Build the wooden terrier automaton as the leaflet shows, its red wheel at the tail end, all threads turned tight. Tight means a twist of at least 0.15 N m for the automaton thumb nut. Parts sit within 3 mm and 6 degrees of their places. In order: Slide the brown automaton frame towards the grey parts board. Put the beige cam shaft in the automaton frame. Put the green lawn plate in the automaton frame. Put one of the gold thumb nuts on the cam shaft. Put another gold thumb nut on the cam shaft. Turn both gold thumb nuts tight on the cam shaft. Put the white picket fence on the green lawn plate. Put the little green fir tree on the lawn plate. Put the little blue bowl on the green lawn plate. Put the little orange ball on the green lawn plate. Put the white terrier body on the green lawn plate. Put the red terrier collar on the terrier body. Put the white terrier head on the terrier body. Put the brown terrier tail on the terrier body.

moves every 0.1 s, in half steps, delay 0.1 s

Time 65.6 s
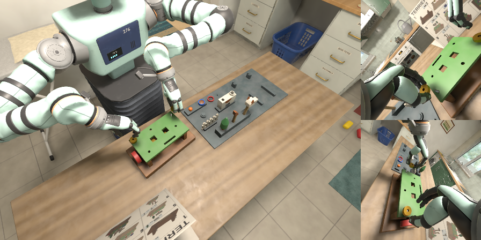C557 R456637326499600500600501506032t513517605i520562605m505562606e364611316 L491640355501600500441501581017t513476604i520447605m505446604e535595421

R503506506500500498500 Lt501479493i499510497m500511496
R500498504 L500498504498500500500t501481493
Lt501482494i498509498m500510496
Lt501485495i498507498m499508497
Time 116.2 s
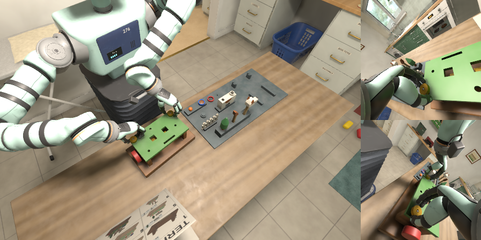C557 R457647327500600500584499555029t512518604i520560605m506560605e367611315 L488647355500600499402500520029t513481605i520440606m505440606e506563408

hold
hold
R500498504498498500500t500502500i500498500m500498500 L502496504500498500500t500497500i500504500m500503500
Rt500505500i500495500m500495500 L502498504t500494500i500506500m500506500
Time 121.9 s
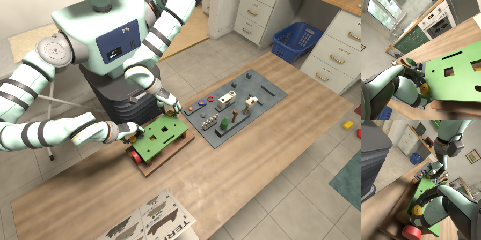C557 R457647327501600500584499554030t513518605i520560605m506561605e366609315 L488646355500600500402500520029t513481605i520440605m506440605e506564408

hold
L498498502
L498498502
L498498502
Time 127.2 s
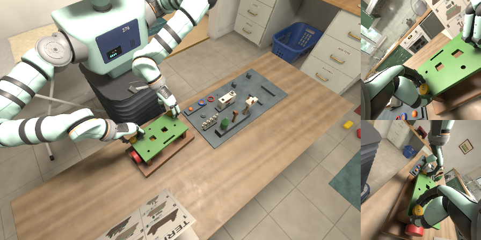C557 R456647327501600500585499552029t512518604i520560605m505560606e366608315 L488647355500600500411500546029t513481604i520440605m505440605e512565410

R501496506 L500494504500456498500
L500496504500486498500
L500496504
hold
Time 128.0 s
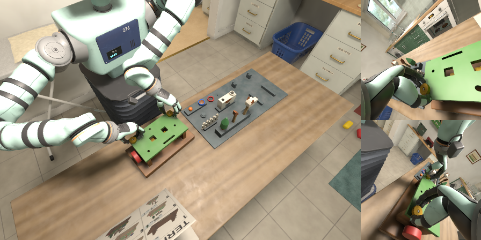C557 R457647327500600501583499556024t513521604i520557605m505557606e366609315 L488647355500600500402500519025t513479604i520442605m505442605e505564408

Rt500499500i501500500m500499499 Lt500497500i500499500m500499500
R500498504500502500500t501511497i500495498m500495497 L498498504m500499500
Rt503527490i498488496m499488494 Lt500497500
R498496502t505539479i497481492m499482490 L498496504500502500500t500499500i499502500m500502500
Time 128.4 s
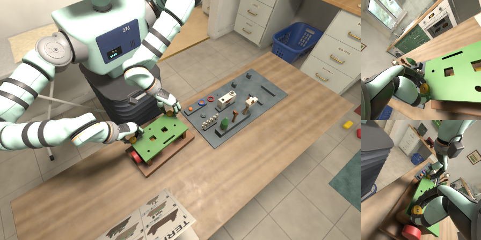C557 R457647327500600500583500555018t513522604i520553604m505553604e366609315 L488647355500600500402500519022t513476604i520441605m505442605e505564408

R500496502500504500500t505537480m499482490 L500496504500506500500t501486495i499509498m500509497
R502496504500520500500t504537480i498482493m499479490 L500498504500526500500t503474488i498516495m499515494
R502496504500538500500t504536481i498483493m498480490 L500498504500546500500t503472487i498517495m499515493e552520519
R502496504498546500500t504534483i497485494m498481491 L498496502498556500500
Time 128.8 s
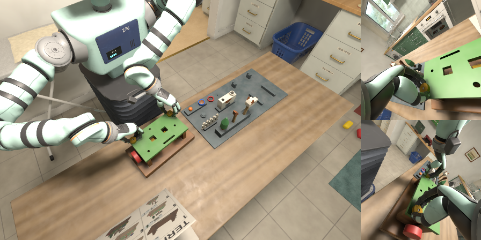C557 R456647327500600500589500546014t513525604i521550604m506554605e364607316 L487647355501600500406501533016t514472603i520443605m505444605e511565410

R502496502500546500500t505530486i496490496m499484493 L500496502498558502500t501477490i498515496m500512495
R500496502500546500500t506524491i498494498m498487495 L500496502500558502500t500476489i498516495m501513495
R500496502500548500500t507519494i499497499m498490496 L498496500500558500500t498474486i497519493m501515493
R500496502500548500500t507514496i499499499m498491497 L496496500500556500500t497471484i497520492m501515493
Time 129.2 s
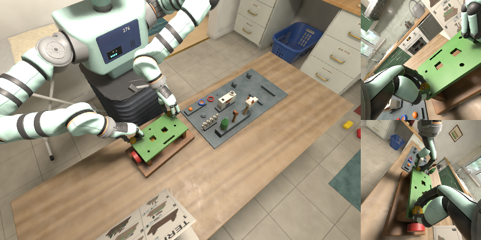C557 R457647327500600500599500512015t509524604i520549604m506554605e361603317 L488647355500600500428500570014t519470603i520443605m504445604e524572417

R500496502500544498500t508512497i499500500m500493498 L496496502500554500500t496471484
R500496502500526498500t508510498 L498496504498534500500t494472485i498518493
Rt509514496i500498499m499490496 Lt493473485
Rt509518494i499496498m499489495 Lt491474486i499517494m501513494
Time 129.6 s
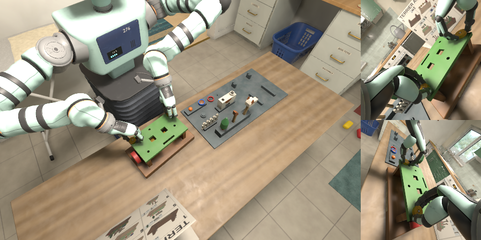C557 R457647327501600500599499487018t509522604i520551604m506555606e361602317 L488647355500600499453501588012t522470603i518444605m504446604e530576421

Rt509520493i499495498m499488494 Lt490475487m501512494
Rt507517495i499496499m500491496 Lt495481492i500513496m501509496
R500496504500502500500t502505499i500499500m500497499 Lt497493498i499504499m500503499
Rt500499500i500501500m500501500 L498496504500502500500t500501500i499499500m499500500
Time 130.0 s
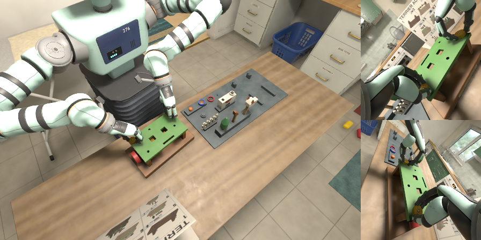C557 R457647327501600500599499487017t509523604i520550604m505554605e361602317 L488647355500600499453501588013t522470603i519444605m504446604e530576421

Rt500498500i500502500m500502500 Li499499500m500499500
Rt501498500i500503500m500502500 Lt499501500i499499500m500498500
Rt501498500i500503500m500503500 L498496502t499502500i499498500m500497500
Rt501496500i500504500m500504500 Lt499503500i500497500m500497500
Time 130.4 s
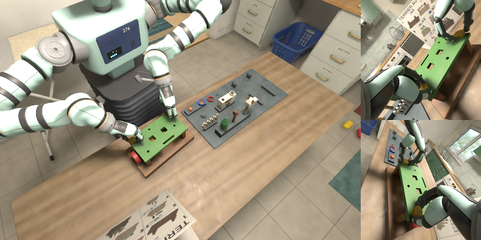C557 R457647327501600500599499486022t509520604i520553604m505556605e361602317 L487647355500600499454501589017t522472603i518441605m503444605e530576421

Lt499503500m500497500
Rt502499500i500504501 Li500500499
Ri500503501m500501500 Lt496505501i501501500m501500500
Rt503501500i500503501 Lt494505501i501502500m501500500
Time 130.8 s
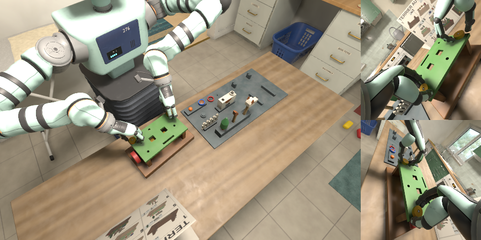C557 R457647327501600500599499486029t510517604i520557605m505560605e361602317 L487647355500600499454501589022t521475603i518439605m503441605e530576421

R500498504498494502500i500502500 L500498504500494500500t493505501m502499500
R498498504498460502500 L500498502500466502500t495504501i501500501
R498496502500424500500i500501500 L500498502500438502500
R498496498502410500500 L498496502500426500500t498501500
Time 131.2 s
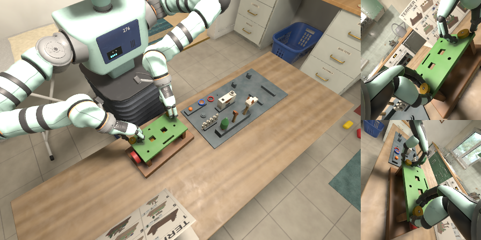C557 R457647327499600499600501508029t512518604i520559605m505560605e361603317 L488647355499600500439500579028t514480604i519440605m505440605e524572417

R498498500502412500500 L498496500500422498500i501500500
R500496504500444498500 L500496502502420498500t499500500
R502496504 L500496504500426500500
L500494504500456500500
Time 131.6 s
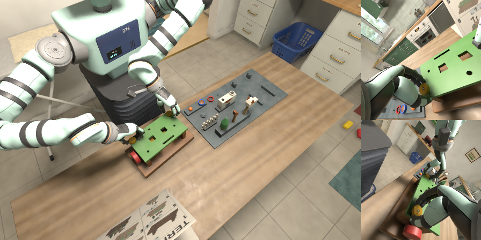C557 R457647326501600500583499556030t512518604i520560605m505560605e366607315 L487647355500600500405500531029t513481604i520440606m505440605e508565409

L500494504500486498500
hold
L500498502500500500500
L500498502
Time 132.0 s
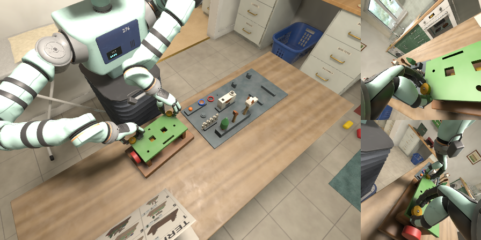C557 R457647327500600500583500556030t512518604i520560605m505560605e366607315 L487647355500600499402500518029t513481604i520440606m505440605e506564408

Rt500502500i500498500m500497500 Lt500497500i500504500m500502501
R498496502500498500500t500504500i500495500m500495500 L498496502500498500500t500495500i500507500m500504501
R498496502500496500500m500495500 L496496502m500504500
R498498502t500504500i500495500m500495500 Lt500496500i500502500m500506500
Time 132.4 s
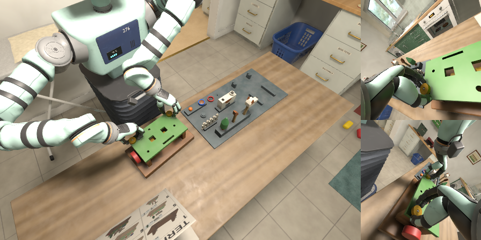C557 R456647327500600500582500557025t513520604i520557605m505557605e366607315 L487647355500600500402500518023t513478604i520443606m505442606e505564408

Ri499499500m500498500 L498498502t500496500m500503500
R500496502500502500500t501515496i499494498m500493497 Lt500492498i499509498m500505498
Rt503530488i498487495m499487493 L498498502500502500500t502480492i498515495m499511495
Rt505539480i497482492m499482490 Lt503471486i497520492m499516492
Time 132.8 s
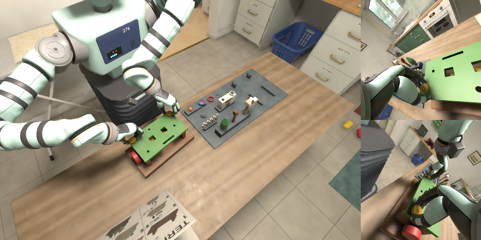C557 R456647326500600500583500556019t513522604i520553605m506553605e366607315 L487647355500600500402500518018t513475604i521444606m505444606e505564408

R500496504498504500500 L498498502500506500500t503474488i497518493m499514493
R500496504498522500500t505538479i497481492m498481490 L498496502500526500500t504474488i497519493m500514494
R500496504500538500500t503537481m496481491 L498496504498546500500t504474489
R500496504500544500500t502535482i500483494m496482492 L498496504498556500500t503476490i496517494m500513495
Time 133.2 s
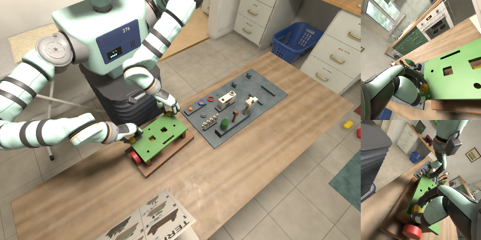C557 R456647326500600500589500546015t515524604i516551604m508553604e364605316 L487647355500600500405500531015t514473604i522446605m505446605e510565410

R500496502500546500500t501530487i502488496m497486494 L498496502500558500500t501478491i495515495m500511496
R500496502500546500500t502524491i502493498m497489496 L498496502500558500500t498481493i495514496m500508497e565536530
R500496502500546498500t503519494i500498499m499491497 L498496502500558502500t495484494i497513496m501506497
R502496502500546498500t506516495i499500500m499492497 L498498502500558502500t492487496i498513497m501504498
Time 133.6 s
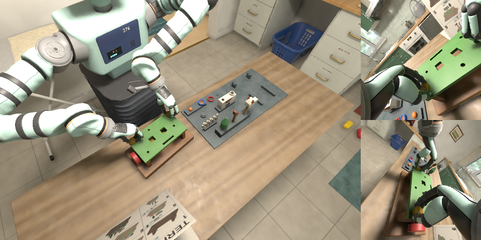C557 R456647326500600500599500513015t508524604i520548604m506553605e360601317 L487647355500600500428501569014t520472604i520444606m504448605e523572416

R500496502500544500500t508514496i500501500m499493497 L498498502500554500500t490490497i499512497m501503499
R500496502500528500500t509512497i500502500m499494497 L496496502500534500500t489492497i498511497m502501499
Rt509512497m499491496 Lt489493498i498511497m502500500
Rt510517495i500499500m499490496 Lt489494498i498510497m502499500
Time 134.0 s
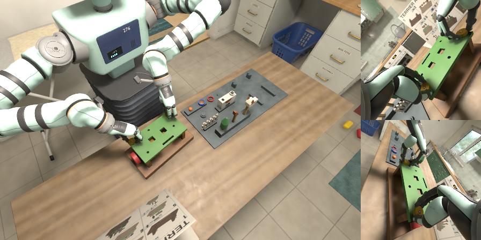C557 R456647326500600500599500488017t508522604i519549604m506554605e360600317 L487647355500600499452501588016t520474604i521444607m504447605e530577421

Rt510523492i499495498m499487494 Lm501503498
Rt507520493m499488495 Lt494493498i499507498m500503499
Rt502506499i499498500m500496499 Lt499498500i500502500m500502500
Rt499499500i500501500m500501500 L501498506500502500500t501500500i500499500m499500500
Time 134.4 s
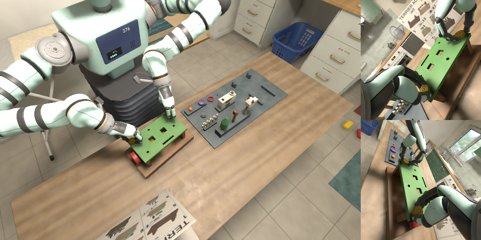C557 R456647326500600500599500488017t509523604i520550604m505555605e360600317 L487647354500600499452501588017t517475604i520445606m505445605e530577421

Rt500498500i500502500m500501500 Lt501501500i500498500m500499500
Rt501498500i500503500m500502500 Lt500502500i500498500m500498500
Rt501498500i500503500m500502500 Lt499503500i500498500m500497500
Rt501497500i500504500m500504500 Lt498506500i500494500m500495500
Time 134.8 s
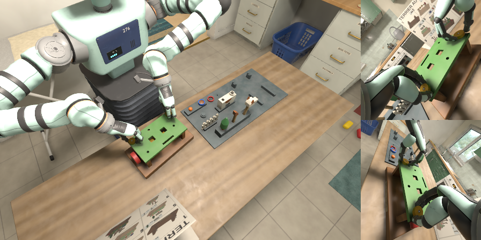C557 R456647326500600500599500488022t508520604i520552604m506557606e360600317 L487647355500600499453501588021t518476605i520443606m505443606e530577421

Rt500497500m500503500 Lt497505500i500496499
Rt502499501i500504501 Lt496503500i500498499m500498500
Rt503500501i500504501
Li500501500
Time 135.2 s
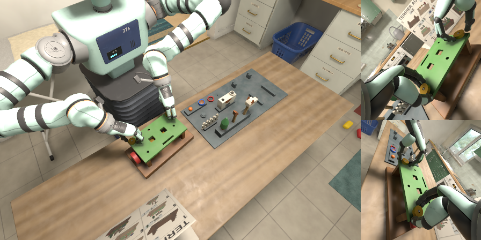C557 R456647326500600500599500487028t509518604i520556604m506560606e360600317 L487647355500600500453501588030t515481605i520439606m505439606e530577421

R500498504500494500500t502500500i500503501 Lt499500500
R498498504500460502500 Lt499500500
R498496502500424502500t501500500e510524495
R500496500500408500500
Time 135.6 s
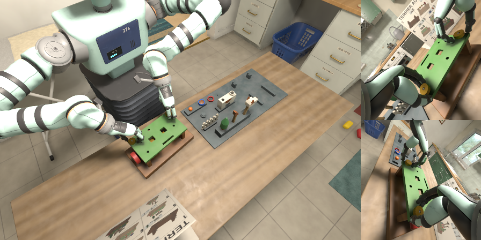C557 R456647327499600500600501509029t512518605i520560606m506560606e361603317 L487647355500600500453501588029t513481605i520440606m505439606e530577421

R500498500500410498500
R502496502500444498500
hold
hold
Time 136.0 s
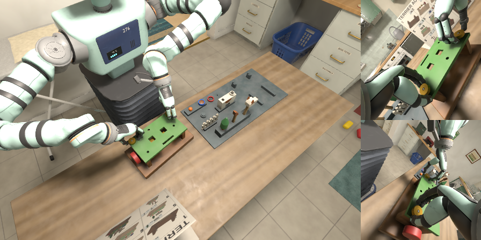C557 R456647326501600500582500557030t512518605i520560606m506560606e366607315 L487647355500600500453500588029t513482605i520440606m505439606e530577421

R498496504500500500500
hold
hold
R500498500500498502500t500504500i500496500m500496500 L498498502500498500500t500497500i500504500m500504500
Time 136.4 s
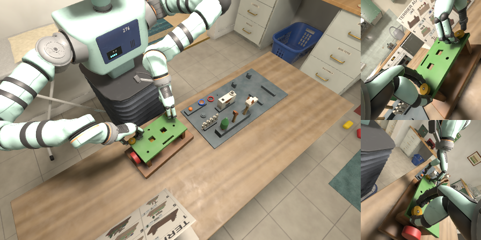C557 R456647326501600500582499557030t512518605i520560606m506560606e366607315 L487647355500600500453501588029t513482605i520440606m505439606e530577421

R498498498t500506500i500494500m500494500 L496498502t500494500i500506500m500506500
Rt500506500i500494500m500494500 L496498502500498500500i500506500
Rt500504499i500497499m500498499 Lt500495499i500503499m500503499
Rt501516494i499493497m499493496 Lt501487496i499507498m500507497
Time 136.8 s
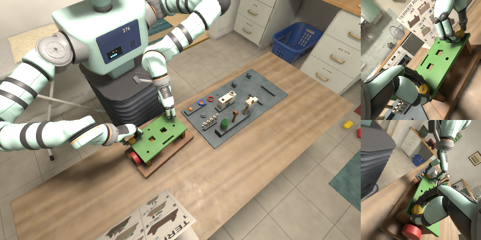C557 R456647326500600500581500558021t513522605i520555606m506555606e366607315 L486647355500600500452500588021t513477605i520444606m505443606e529576420

Rt503529487i498487494m499487493 L498496504500502500500t501483494i498509497m500509496
R500496504500502500500t505536481i498483493m499483491 L498496504t501482494i498510497m500510496
R500494504500506498500t505537481i498482493m499483492 Lt500488496i499507498m500507497
R501494506500522498500t506538479i497480492m499482491 Lt500488496i499507498m500508497
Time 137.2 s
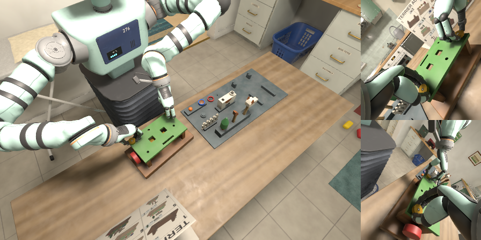C557 R456647325500600500582500557016t512525603i520553604m505553604e366607315 L486647355501600500452500588017t514474604i520445605m505444605e529576420

R501494506500540500500t506537480 Lt500485495i499508497m500509496
R502494504498548500500t507535482i498483493m502485493 Lt500488496i499507498m500508497
R502494502498550500500t509532485i501484494m504487494 Lt500486495i499508497m500509496
R502494502500552500500t510530487i501486495m504488495 L500496504500502502500t501483494i498510497m500510496
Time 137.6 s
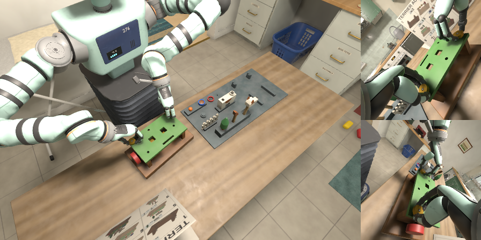C557 R456647326500600500595500530015t507525603i519552604m502553604e361603317 L486647355501600500452500588017t514474604i520445605m505444605e529577420

R500496504500550500500t510525490i498490496m501489495 Lt500485494i498509497
R500496504500550500500t511522493i498493498m501491497 Lt500487496i499507498m500508497
R500496502500548500500t508518494i499496498m500492497 Lt500485494i499509497m500509496
R500494500500530498500t508516495i499497499 Lt500481493i498511497m500511496
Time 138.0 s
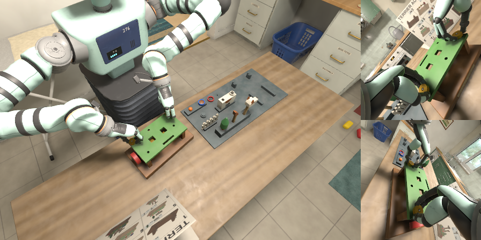C557 R456647326500600500600500493015t509525604i520550604m505556605e360600317 L486647355500600500453500588017t514474604i520445605m505444605e530577421

R500496500t509515496m499491497 Lt501479492i498512496m500512495
Rt509516495m499488495 Lt500480492
Rt510520493i498494498m499486494
Rt507516495i499495498m499489496 Lt500485495i498508498m500509497
Rt502505499i500499500m500496499 Lt500495499i499503500m500503499
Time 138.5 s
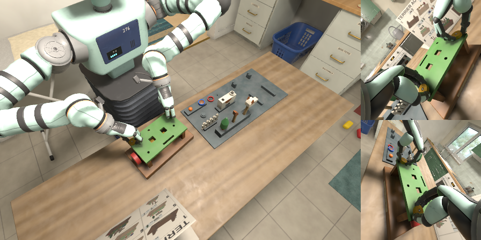C557 R456647326501600500599499485016t509525604i520550604m506556605e360600317 L486647355500600500453500588016t514474604i521445605m505444605e530577420

R500496502500502502500t500499500i500501500m500501500 Lt500501500i500499500m500499500
Rt500498500i500502500m500502500 Lt500501500i500499500m500499500
R498498502t501498500i500502500m500502500 Lt500502500i500499500m500498500
Rt501498500i500503500m500502500 Lt500502500i500498500m500498500
Rt501495500i500506500m500504500 Lt500503500i500497500m500497500
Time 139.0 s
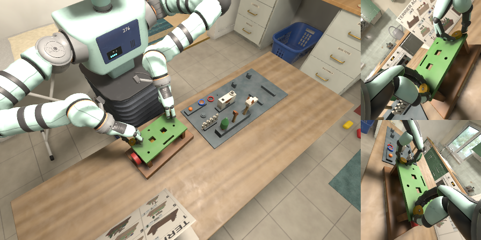C557 R456647326500600500599500484021t509523604i520553604m506559606e360600317 L486647355500600500453500588022t514476604i521443606m505441605e530577421

Rt502496500i500507500 Lt500502500
Rt503497501i500506501m499501500 Lt500503500i499499500m500500499
Ri500503501m499498500 Lt499503501m500501500
hold
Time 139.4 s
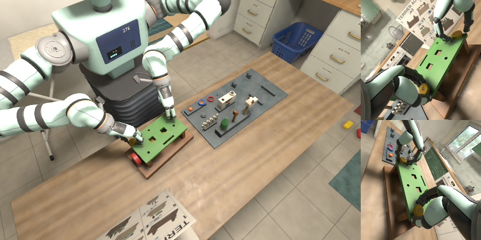C557 R456647326500600500599500484030t511518604i520560605m506562606e360600317 L486647355500600500453500588026t514479604i520440605m505440605e530577421

R500496504498492500500t501500500 L500496502500496500500t499502500
R500496504498456500500 L500496502500466500500t499501500
R498498502500418500500 L498498502500434500500
R498498500500400500500 L498498500500422498500m501500500
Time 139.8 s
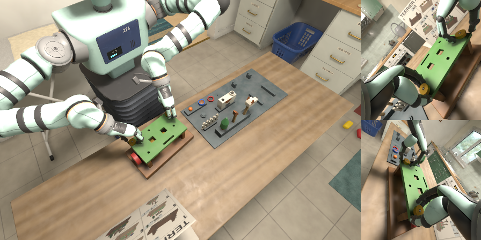C557 R456647326499600499600501507029t512518605i520560605m505560606e361601317 L487647355499600500438499578028t513481604i520440605m505440605e523573416

R500496500500404500500 L498496500500418498500
R502494502502440500500 L500496502500418498500
L502496504500424498500
R501496506500496500500 L498494504498454500500e446482481
